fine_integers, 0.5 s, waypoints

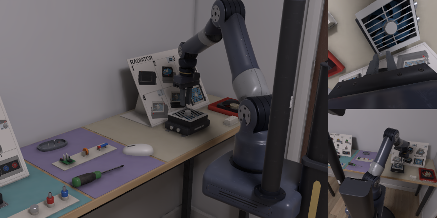R 511 -255 92, 0 1 -100, 22 98 1, 22. Base. Camera -452 1210 692, 56 -76 -34, -80 -60 3
51063,-25545,9203,-3439,-31206,-84,2172,0,0,0

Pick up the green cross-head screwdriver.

50224,-14210,11128,9875,-30263,-312,4397,-5,14,0
